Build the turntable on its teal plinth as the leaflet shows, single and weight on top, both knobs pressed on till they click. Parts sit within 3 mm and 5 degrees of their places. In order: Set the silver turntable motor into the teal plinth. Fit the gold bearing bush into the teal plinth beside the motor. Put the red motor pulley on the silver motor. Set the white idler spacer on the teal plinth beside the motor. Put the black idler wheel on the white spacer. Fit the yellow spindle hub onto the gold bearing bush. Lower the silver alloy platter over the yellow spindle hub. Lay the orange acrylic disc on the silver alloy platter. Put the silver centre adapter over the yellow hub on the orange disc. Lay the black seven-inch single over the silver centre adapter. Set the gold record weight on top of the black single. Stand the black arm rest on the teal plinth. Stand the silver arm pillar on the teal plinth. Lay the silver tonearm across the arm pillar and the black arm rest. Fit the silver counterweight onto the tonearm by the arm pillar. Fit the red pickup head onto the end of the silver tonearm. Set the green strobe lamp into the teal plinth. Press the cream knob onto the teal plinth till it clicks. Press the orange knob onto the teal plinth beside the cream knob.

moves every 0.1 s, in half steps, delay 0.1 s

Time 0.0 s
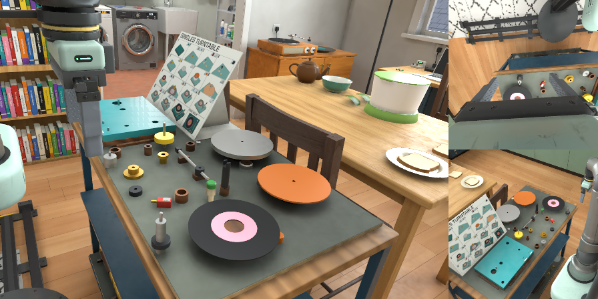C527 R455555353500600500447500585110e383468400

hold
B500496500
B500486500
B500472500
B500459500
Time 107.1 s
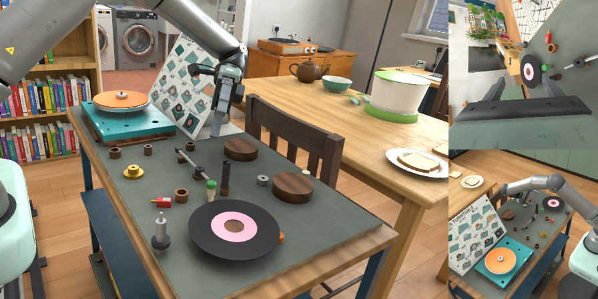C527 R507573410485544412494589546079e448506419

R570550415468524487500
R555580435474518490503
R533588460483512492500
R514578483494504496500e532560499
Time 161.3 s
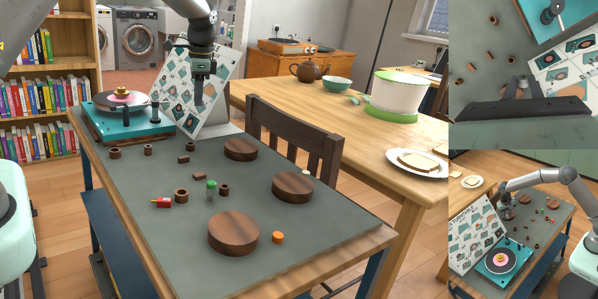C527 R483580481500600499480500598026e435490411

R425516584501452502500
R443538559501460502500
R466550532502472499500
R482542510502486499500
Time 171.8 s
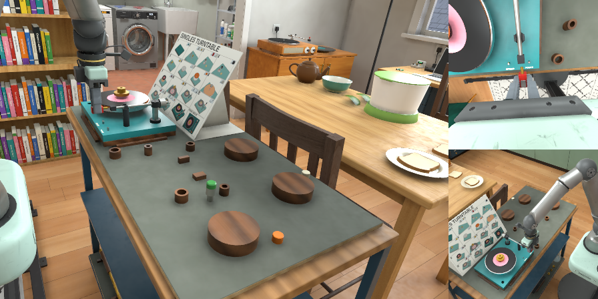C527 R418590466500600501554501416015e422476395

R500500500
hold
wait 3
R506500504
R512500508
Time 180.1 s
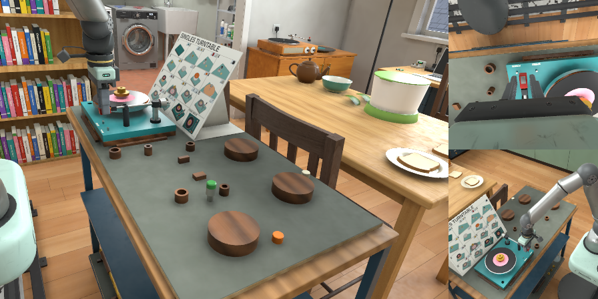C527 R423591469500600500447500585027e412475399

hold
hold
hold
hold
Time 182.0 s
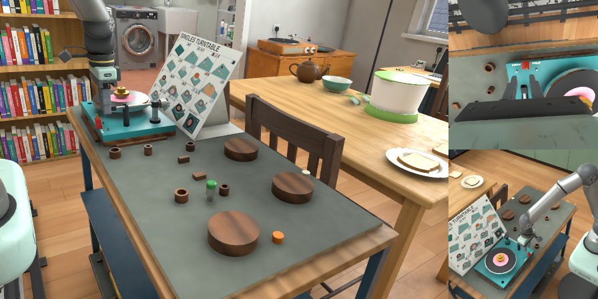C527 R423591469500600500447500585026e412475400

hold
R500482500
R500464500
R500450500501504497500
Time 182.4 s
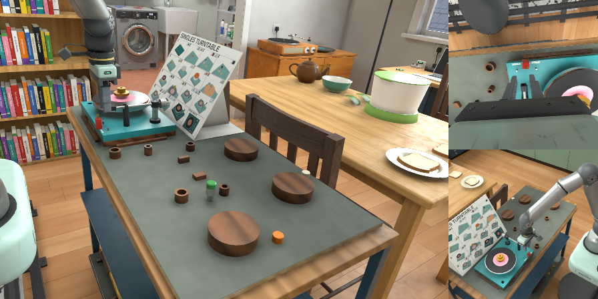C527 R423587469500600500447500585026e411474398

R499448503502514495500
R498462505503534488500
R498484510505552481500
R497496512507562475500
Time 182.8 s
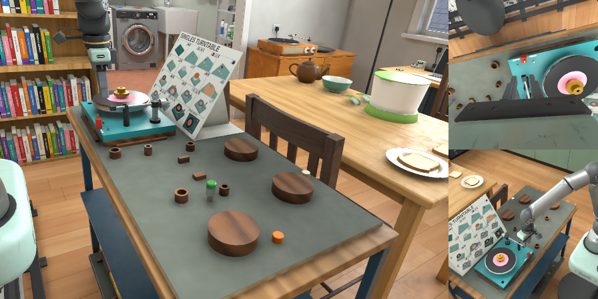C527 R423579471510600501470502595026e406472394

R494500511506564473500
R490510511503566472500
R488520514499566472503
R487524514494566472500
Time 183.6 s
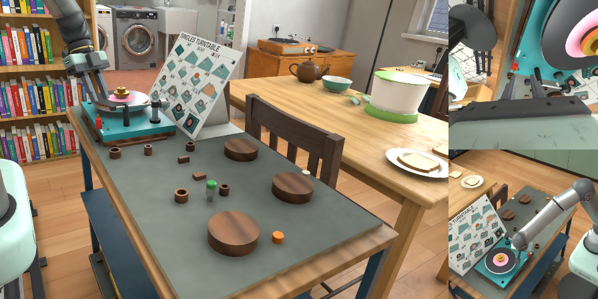C527 R418585475537588471560501580029e397482415

R487522501482560484500
R489518500484550487500
R491514499487538490500
R494508501491524493500
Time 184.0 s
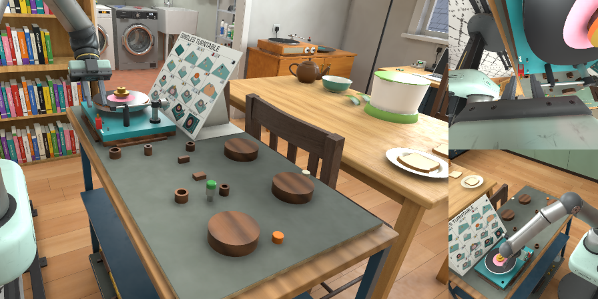C527 R415590475528578445589500546029e395496431

R496504500495512498500
R500502500499506498500
hold
R500500500
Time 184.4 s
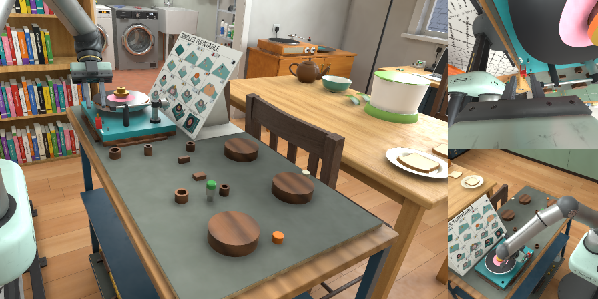C527 R415590475526577441592500540029e395498433

hold
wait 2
R502512490500498500500
R507524480500496500500
R510532474
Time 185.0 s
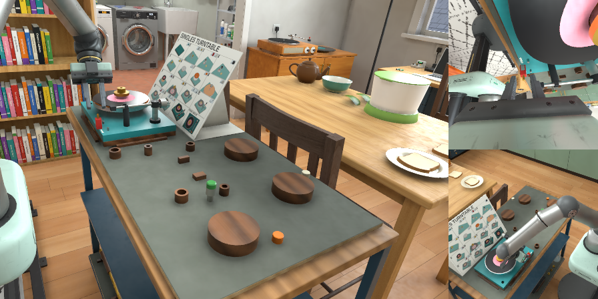C527 R415592474527577442591500541029e395497433

R512536473
R512532477
R508522483
R504512489
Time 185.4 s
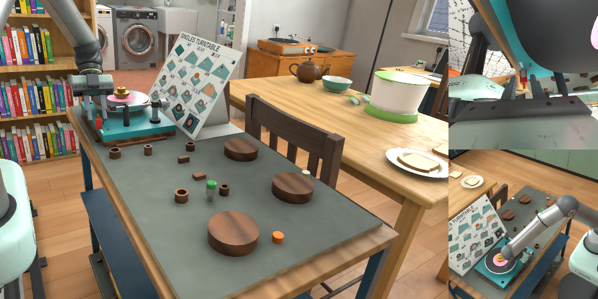C527 R417599469527577442591500542029e395497433

hold
hold
R500500500500500500471
hold
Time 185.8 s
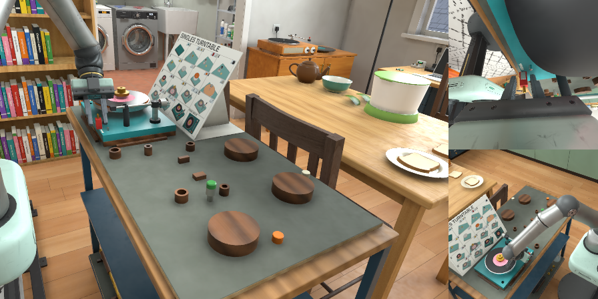C527 R418600468527577442591500542029e395497433

hold
hold
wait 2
R500482500
R500462500
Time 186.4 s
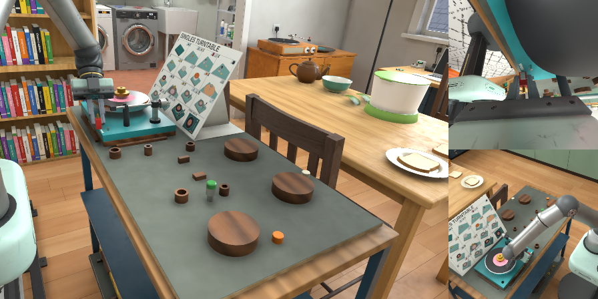C527 R418600468527577442591500542015e395497433

R500438500501498502500
R501424502502494504500
R503436503514478513500
R505460507528460525500
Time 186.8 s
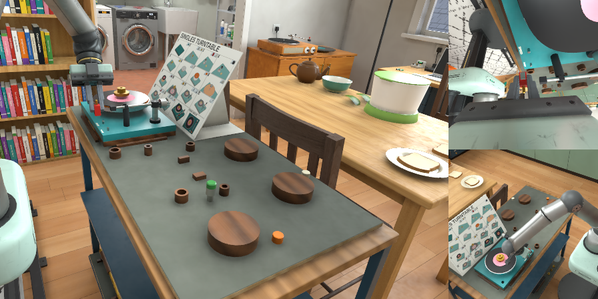C527 R418588468527578443590501544015e395491427

R505484507536452533500
R501500508537450536500
R501504506534448540500
R498502505531448541500
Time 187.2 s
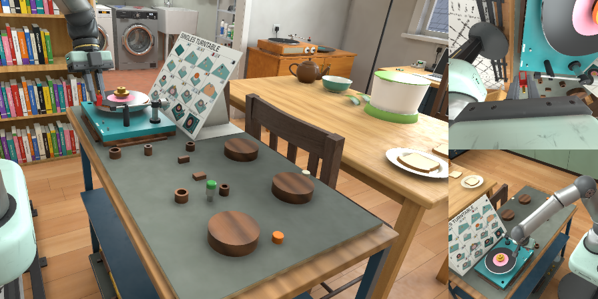C527 R419583470520595477565505576015e401477406

R498502505527448543500
R496500502522448547500
R495498498515448550500
R495498498511448552500
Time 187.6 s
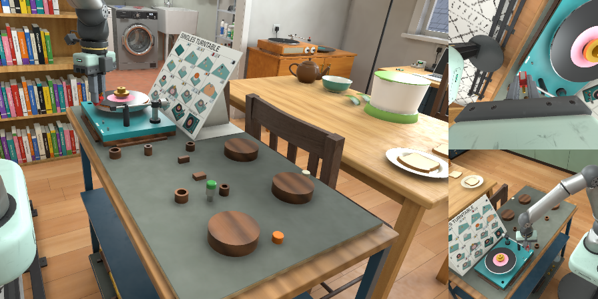C527 R418583470495600497533504594015e407474398

R494498496505446552500
R494496492501446554500
R493494490494448553500e581546541
R496494486490448552500e580558550
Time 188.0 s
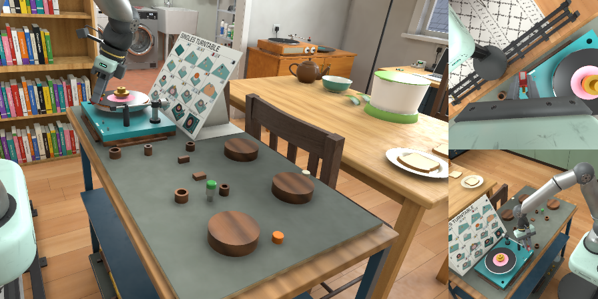C527 R417583469459591493492504600015e420478402

R501494487487448551500
R501498487487450545500
R505522491491466530500
R506546498495484513500
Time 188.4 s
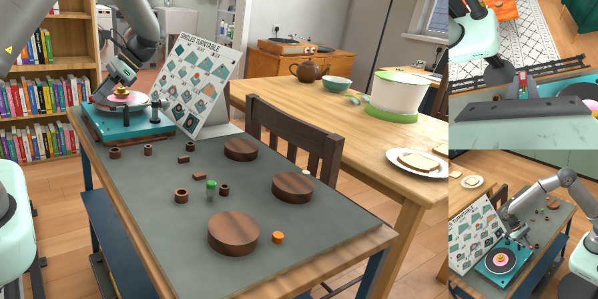C527 R417582466436567463450501587015e438494415

R504544500497496503500
R503526503
R503512501500500500500
hold
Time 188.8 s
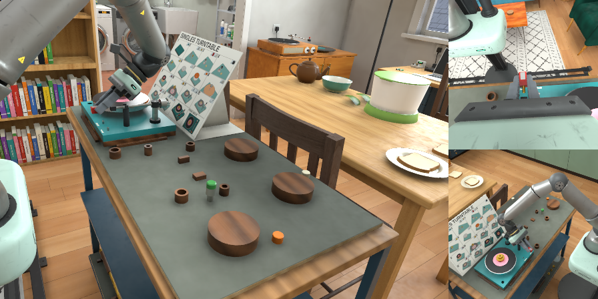C527 R418590466435564459447500585015e440499419

hold
hold
hold
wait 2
R506498504
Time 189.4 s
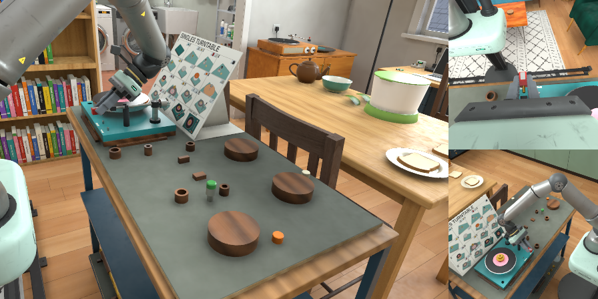C527 R418590466435564459447500585015e440499419

R511498506
R514500507
R515500509
R515500509
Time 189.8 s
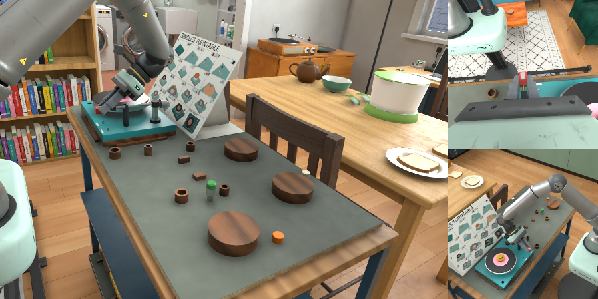C527 R421590468435564459447500585015e441500419

R512500508
R506500504
hold
hold
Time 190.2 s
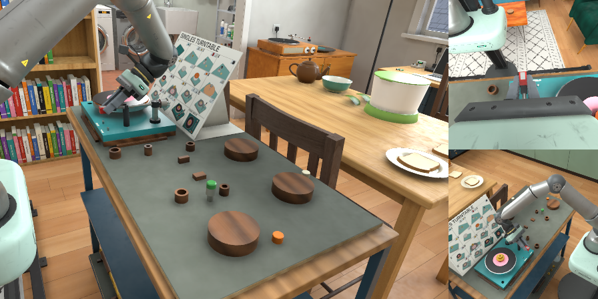C527 R423590469435564459447500585015e442501420

hold
hold
R500500500500500500509
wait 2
R500500500500500500511
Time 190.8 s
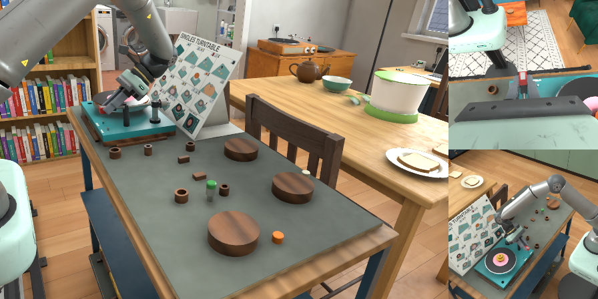C527 R423590469435564459447500585015e442501420

hold
hold
hold
R512486508
R527474517
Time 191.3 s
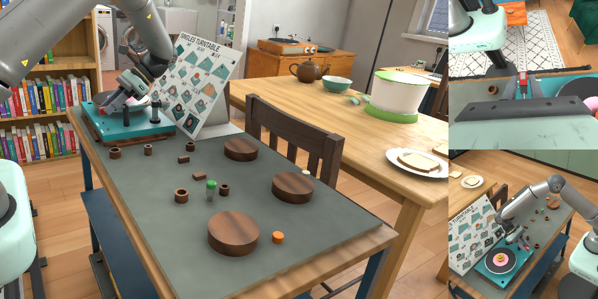C527 R423589469435564459447500585026e442502420

R540464522
R550458515503500497500
R566458476510500483500
R579464436516500471500
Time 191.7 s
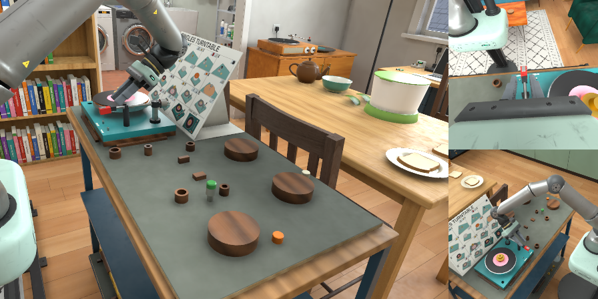C527 R433581472437567461447500585026e442499417

R588476412519500468500
R594492405520500470504
R597508402517500473500
R596522400514498477503
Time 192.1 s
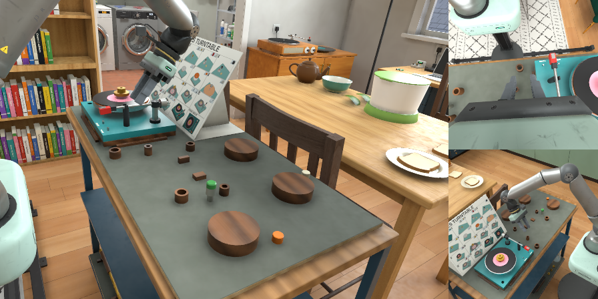C527 R450577455452583471448500585030e439487403

R595530402512498477500
R593530401512500477500
R593530401512500477500
R595530402514500477504
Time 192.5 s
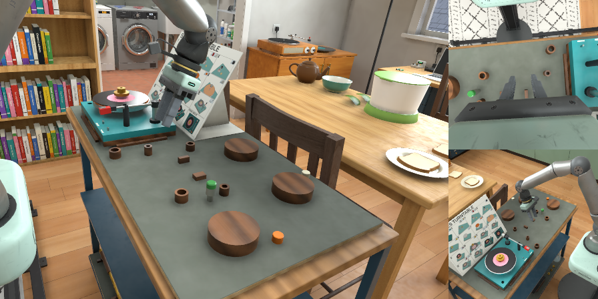C527 R474584431469593481447500585033e437480387

R595536407517500473500
R592540410520500470500
R577536426518500471500
R558528442513500475500
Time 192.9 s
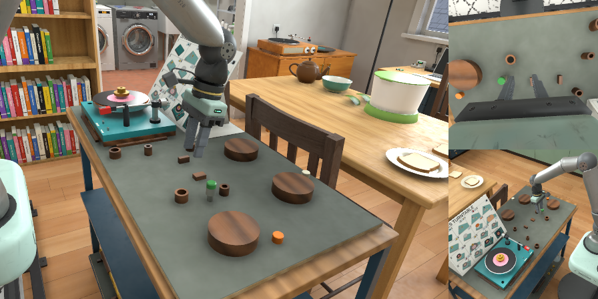C527 R492591412486599492447499585037e438478380

R539518464508500483500
R522510480505500491500
R508504494502500495500
R502502499
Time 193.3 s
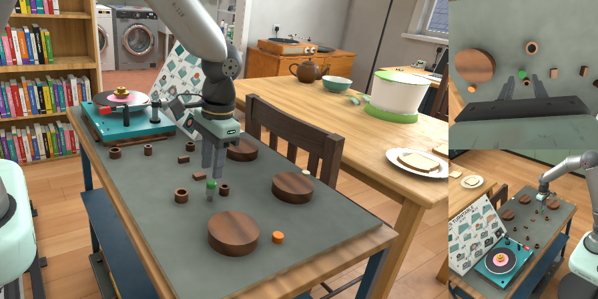C527 R501595403499600500447500585037e439478375

hold
R500500500
hold
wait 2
R500512500
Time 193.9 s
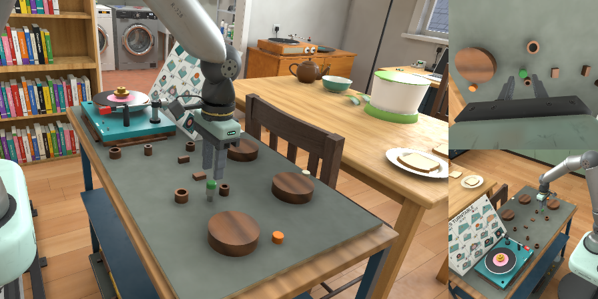C527 R501595403500600500447500585037e439478375

R500526500
R500538500
R500544500
R500540500
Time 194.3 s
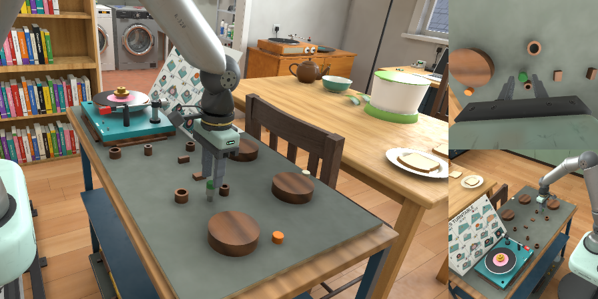C527 R501602403500600500447500585037e442479376

R500528500
R500514500
hold
hold
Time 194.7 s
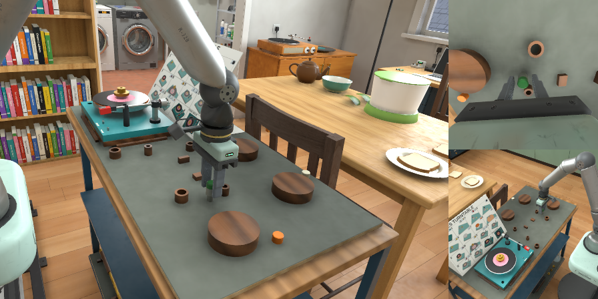C527 R501607403500600500447500585037e446482377

R500500500500500500463
hold
hold
hold
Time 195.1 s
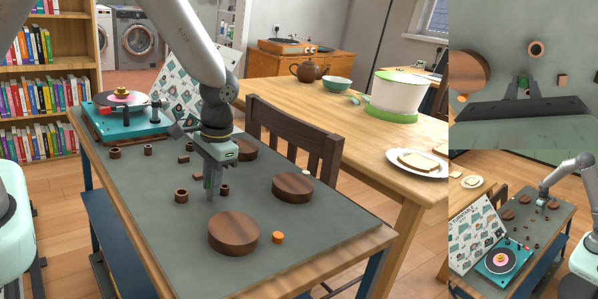C527 R501607403500600500447500585020e446482377

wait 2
R500482500
R500458500
R497424503
R491400510
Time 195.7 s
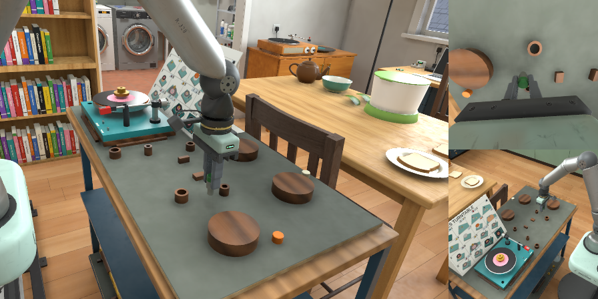C527 R501601403500600500447500585020e443480376

R475388528
R453394548
R433422572
R419452589
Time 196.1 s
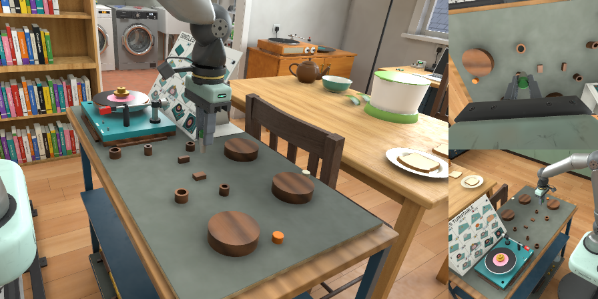C527 R492576414500600500447500585020e424471374

R409478598
R407494599
R407500599
R406500601
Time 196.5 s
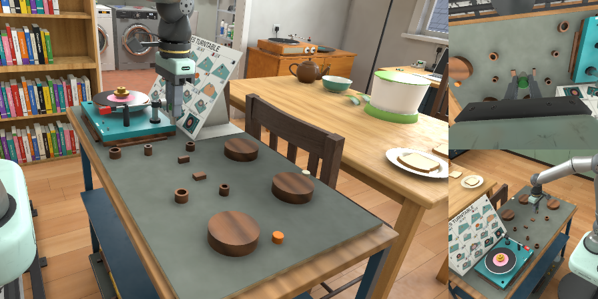C527 R471573435500600499447501585020e417470378

R406500601
R406502601
R406502599e507510536
R407500599
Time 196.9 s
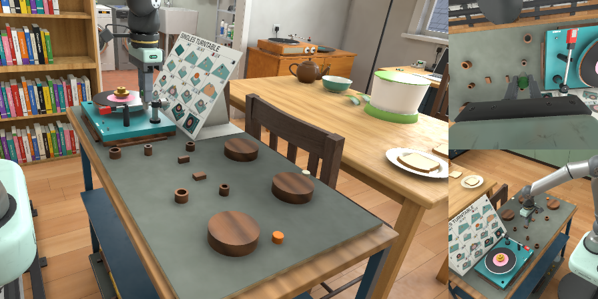C527 R453573455500600499447501585020e416471384

R408500600
R406500601
R406500599
R406500601
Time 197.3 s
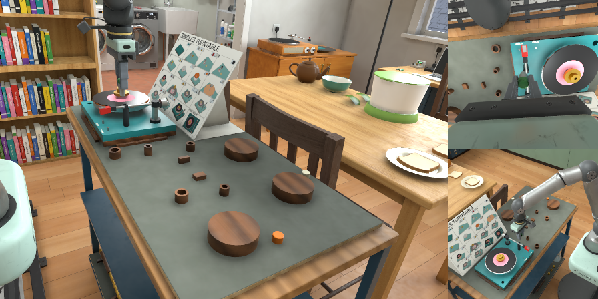C527 R430573480500600499447501585020e417476399

R406500601
R407502599
R407504599
R409514598
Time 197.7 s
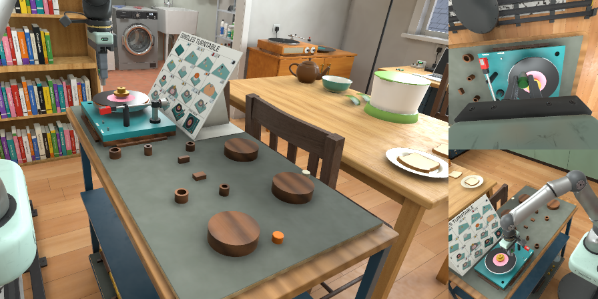C527 R412573499500600499447501585020e415483412

R418542588
R431570573
R457580547
R482576523
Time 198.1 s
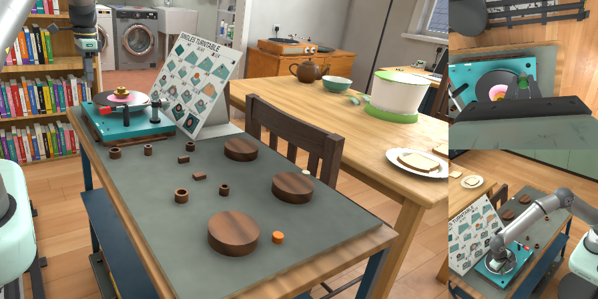C527 R394586518500600499447501585021e408499433

R497552508
R500530500
R501514497
R502504499
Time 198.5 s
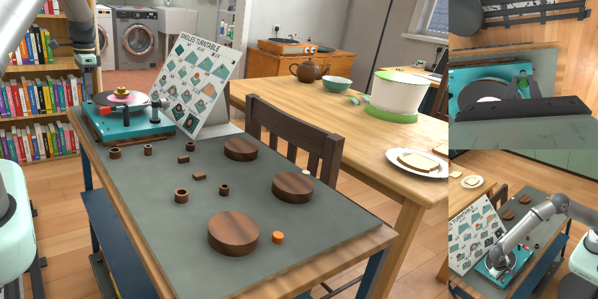C527 R393594518500600500447500585021e408502436

hold
hold
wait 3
R500510500499500503500
R503520501
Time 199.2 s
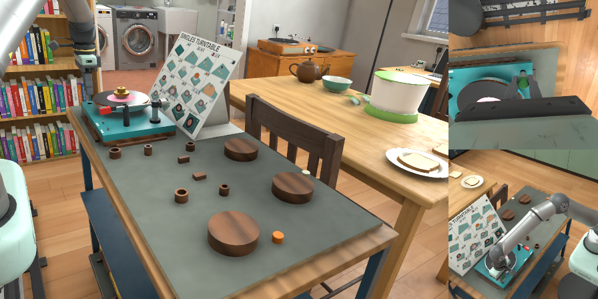C527 R393594518500600500447500585021e408502436

R503524501499500503500
R500522500
R500524500
R500522500e508510508
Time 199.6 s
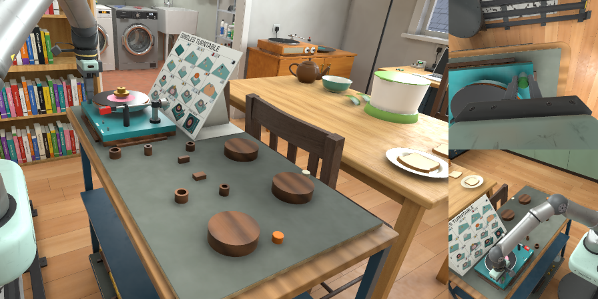C527 R394599519498600499447500585021e409504437

R500512500
hold
hold
hold
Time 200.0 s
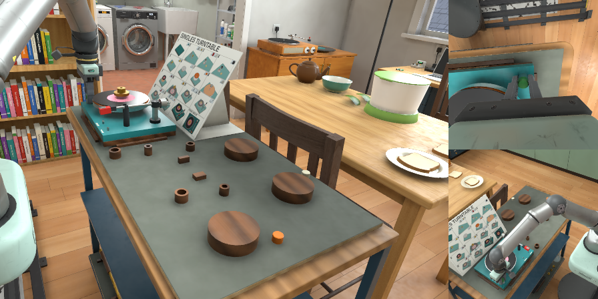C527 R394602519498600499447500585021e410505438

hold
R500504500500500500511
hold
hold
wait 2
